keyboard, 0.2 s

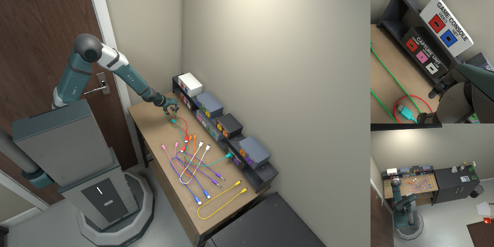R -53 890 843, 11 99 -3, 83 -8 55, 19, tips 15 23 124, 15 71 126, 6 44 74. Base. Camera 977, 2 76 65, 100 -3 0

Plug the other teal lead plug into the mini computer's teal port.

> d3 f18 k2 q1 j1 x1 thumb 0 1 0 index -1 -2 0
